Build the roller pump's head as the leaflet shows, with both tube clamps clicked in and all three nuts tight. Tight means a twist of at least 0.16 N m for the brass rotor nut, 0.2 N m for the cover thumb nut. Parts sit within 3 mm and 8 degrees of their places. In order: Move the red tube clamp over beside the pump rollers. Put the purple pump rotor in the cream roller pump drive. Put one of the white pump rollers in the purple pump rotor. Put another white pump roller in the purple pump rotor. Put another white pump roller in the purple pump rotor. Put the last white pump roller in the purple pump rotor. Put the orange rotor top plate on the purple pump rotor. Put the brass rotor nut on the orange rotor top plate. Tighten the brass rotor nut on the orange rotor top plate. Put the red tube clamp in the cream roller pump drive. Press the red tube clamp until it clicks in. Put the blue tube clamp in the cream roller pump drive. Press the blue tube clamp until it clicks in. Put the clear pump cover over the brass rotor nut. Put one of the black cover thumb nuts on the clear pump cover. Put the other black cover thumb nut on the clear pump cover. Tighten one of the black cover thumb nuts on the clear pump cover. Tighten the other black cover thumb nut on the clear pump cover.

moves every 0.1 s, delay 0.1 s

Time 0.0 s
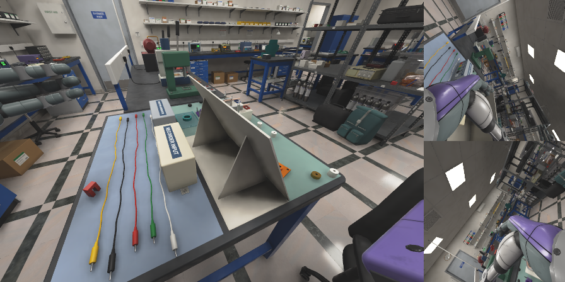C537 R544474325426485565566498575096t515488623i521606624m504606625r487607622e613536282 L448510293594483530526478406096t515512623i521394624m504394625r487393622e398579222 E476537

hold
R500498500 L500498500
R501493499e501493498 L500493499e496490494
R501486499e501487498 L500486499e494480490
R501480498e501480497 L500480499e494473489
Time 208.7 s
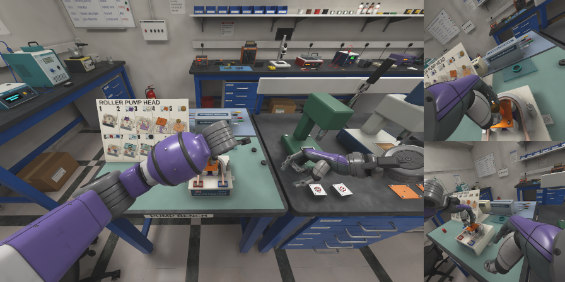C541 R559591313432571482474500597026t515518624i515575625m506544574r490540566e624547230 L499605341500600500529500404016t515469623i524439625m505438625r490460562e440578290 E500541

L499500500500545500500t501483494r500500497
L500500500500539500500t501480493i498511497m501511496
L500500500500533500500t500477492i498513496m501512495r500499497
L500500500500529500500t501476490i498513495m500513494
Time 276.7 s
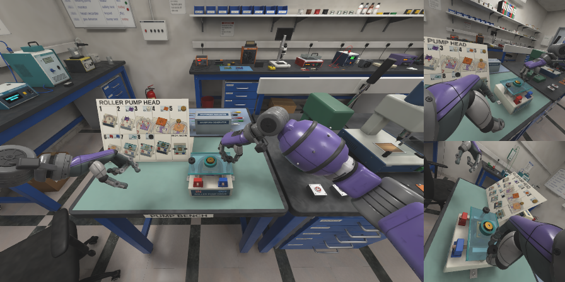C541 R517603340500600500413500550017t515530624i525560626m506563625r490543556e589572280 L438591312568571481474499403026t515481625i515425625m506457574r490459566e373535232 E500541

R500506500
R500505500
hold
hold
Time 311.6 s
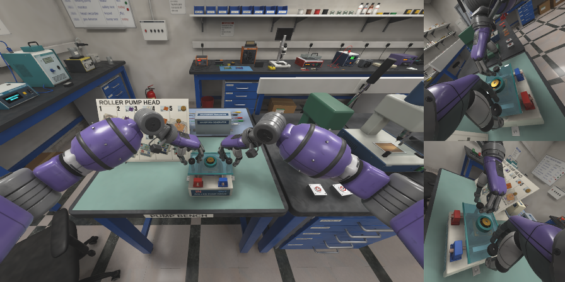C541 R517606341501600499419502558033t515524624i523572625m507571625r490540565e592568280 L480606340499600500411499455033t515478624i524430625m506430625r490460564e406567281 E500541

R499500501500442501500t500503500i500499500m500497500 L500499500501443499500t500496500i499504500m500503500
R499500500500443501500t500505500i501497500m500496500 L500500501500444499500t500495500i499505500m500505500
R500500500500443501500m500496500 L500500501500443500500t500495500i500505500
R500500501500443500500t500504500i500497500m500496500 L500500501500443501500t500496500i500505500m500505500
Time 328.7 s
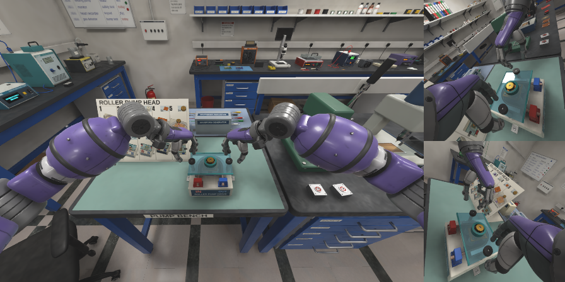C541 R521596337492600496434498575041t515519624i524574625m506575625r490541566e599560278 L475595338506600497433502426041t515481624i524425626m507425625r490459566e402568277 E500541

R529496482493509513500 L471496482492491487500
R530497482493509513500 L470497482492491486500
R532498482492510513500 L469498481492490486500
R532498481492510513500 L469498481491490486500
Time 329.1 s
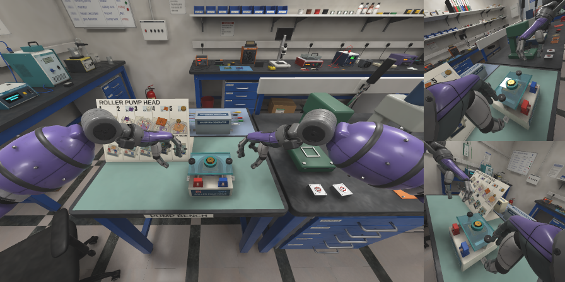C541 R532593330473595489446495584041t515519624i524575625m506575625r490541566e610558265 L464593330527596488444505417041t515481624i524425626m507425625r490459566e390566264 E500541

R530499481492509513500 L471499481491491487500
R530499481492509514500 L470500481492491487500
R531499481492509514500 L469499480492490486500
R531499481492509513500 L470499480492490486500
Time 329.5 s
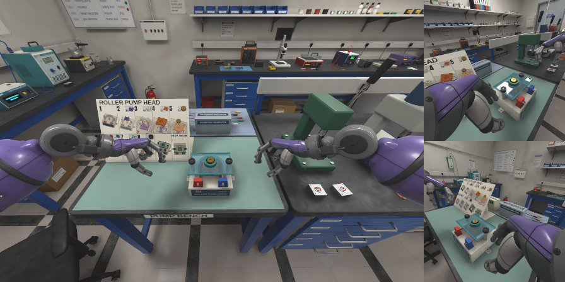C541 R544592321452586483459495591041t515519624i524575625m506575625r490541566e620552249 L452592322547587483458505410041t515481624i524425626m507425625r490459566e380558248 E500541

R529499482493509512500 L472499481492491487500
R527499484493509512500 L473499483492492488500
R523499487494507510500 L478499486494493490500
R517499490496505507500 L484499490495495492500
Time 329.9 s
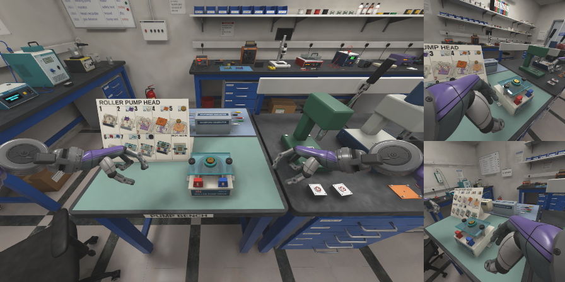C541 R556591314436575483472498596041t515519624i524575625m506575625r490541566e625541235 L441591314564575481470501405041t515481624i524425626m507425625r490459566e374542235 E500541

R508499495498503504500 L492499495
L497500498499499498500
hold
hold
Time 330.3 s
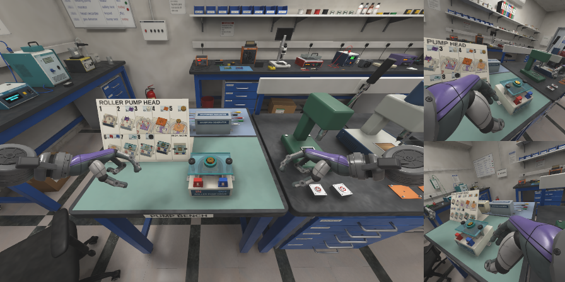C541 R559591312432571483476499597041t515519624i524575625m506575625r490541566e625536232 L438591312568571481474500403041t515481624i524425626m507425625r490459566e373533233 E500541

R500500500
hold
hold
R499500499
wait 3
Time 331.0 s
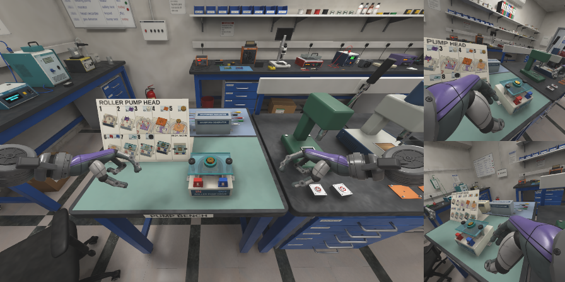C541 R558591312432571483476499597041t515519624i524575625m506575625r490541566e625536232 L438591312568571481474500404041t515481624i524425626m507425625r490459566e373533233 E500541

hold
hold
hold
hold
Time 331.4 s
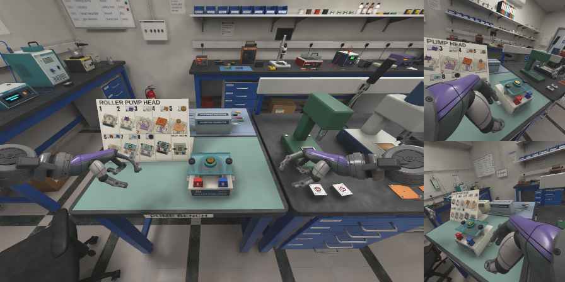C541 R558591312432571483475499597041t515519624i524575625m506575625r490541566e625535232 L438591312568571481474500404041t515481624i524425626m507425625r490459566e373533233 E500541

hold
hold
hold
hold
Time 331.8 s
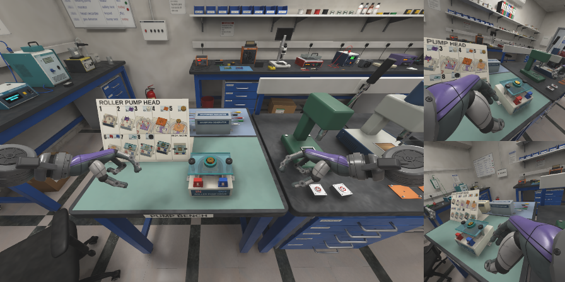C541 R558591312432571483475499597041t515519624i524575625m506575625r490541566e625535232 L438591312568571481474500404041t515481624i524425626m507425625r490459566e373533233 E500541

done
